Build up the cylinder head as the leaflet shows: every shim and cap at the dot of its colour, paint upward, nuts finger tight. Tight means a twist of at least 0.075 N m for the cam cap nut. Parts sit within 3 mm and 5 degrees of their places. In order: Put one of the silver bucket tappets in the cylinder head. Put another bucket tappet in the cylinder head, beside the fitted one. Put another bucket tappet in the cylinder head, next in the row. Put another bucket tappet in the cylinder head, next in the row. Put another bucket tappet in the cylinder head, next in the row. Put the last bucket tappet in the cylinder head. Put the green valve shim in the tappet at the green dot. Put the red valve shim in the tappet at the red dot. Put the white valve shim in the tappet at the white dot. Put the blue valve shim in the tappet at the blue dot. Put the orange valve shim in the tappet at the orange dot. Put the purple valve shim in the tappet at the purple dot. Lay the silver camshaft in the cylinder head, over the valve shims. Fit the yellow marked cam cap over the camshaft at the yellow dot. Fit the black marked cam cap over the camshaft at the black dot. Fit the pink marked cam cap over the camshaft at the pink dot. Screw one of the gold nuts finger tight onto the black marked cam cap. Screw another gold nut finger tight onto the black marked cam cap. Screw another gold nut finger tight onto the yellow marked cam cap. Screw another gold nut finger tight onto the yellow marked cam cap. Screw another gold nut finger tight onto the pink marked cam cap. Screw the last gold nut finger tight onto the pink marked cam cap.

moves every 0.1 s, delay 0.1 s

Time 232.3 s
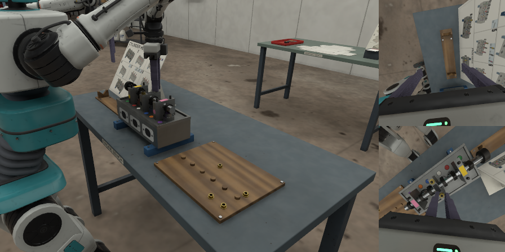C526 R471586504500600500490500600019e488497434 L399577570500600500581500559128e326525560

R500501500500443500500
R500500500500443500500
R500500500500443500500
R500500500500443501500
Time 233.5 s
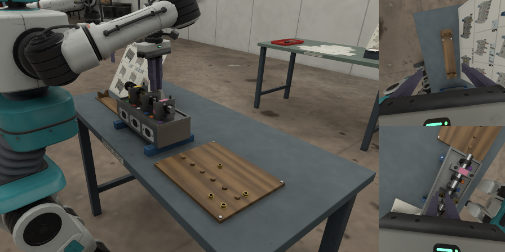C526 R471586504500600500459500409019e495511434 L399577570500600500581500559128e326525560

R500501500500443500500
R500500500499442500500e501506502
R500500500499442500500
R500500500500443500500
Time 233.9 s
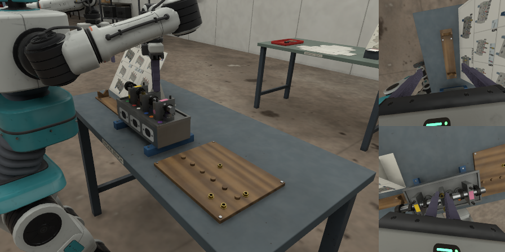C526 R471586504500600500544500410019e496515434 L399577570500600500581500559128e326524560

R500501500500443500500
R500500500500443500500e501505501
R500500500500447500481
R500500500500467500500
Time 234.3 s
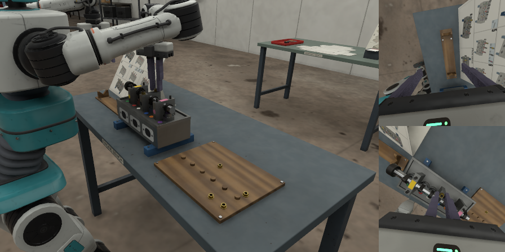C526 R471586504500600500593500464019e497517434 L399577570500600500581500559128e326524560

R500500500
R500500500500498500500
hold
hold
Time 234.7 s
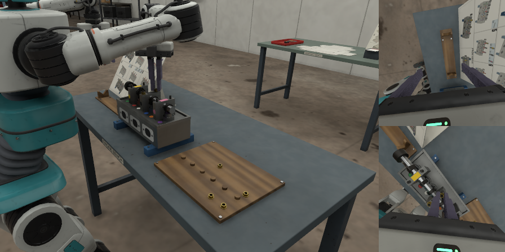C526 R471586504500600500599500484012e498518434 L399577570500600500581500559128e326524560

hold
hold
R500500500500525500500
R500500500500549500500
R500500500500556500500e497491501
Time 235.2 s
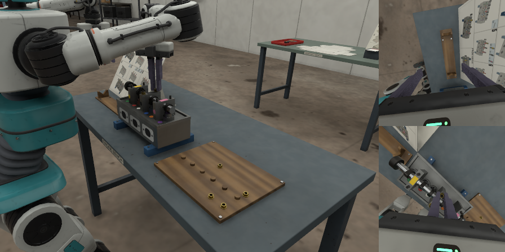C526 R471586504500600500591500459012e497518434 L399577570500600500581500559128e326524560

R500500500500557500500
R500500500500557500500
R500500500500557500500
R500500500500557500500e497490500
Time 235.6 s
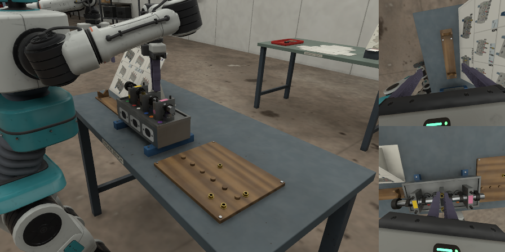C526 R471586504500600500517500401012e496514434 L399577570500600500581500559128e326525560

R500500500500558500500
R500500500500558500500
R500500500500557500500
R500500500500557500500e496490500
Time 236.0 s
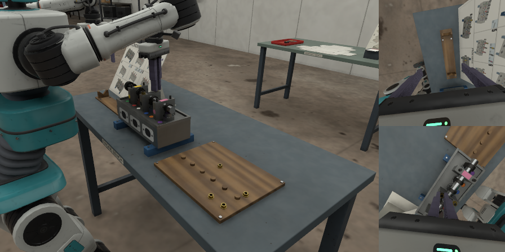C526 R471586504500600500435500424012e495511434 L399577570500600500581500559128e326524560

R500500500500557500500
R500500500500557500500
R500500500500557500500
R500500500500557499500e494487501
